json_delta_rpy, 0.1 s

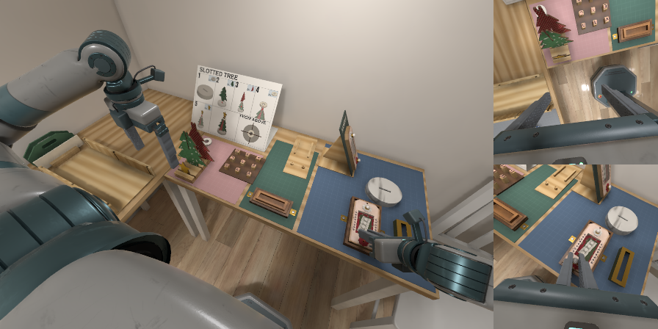R 504 -154 76, 50 29 -82, 50 -87 0, 14. L 324 460 263, 0 0 -100, 0 -100 0, 128. Base. Camera 120 40 670, 56 33 -76, 51 -86 0

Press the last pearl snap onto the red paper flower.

{"right": {"position": {"x": -1.5, "y": -1.8, "z": -6.9}, "grip": 0.00}}
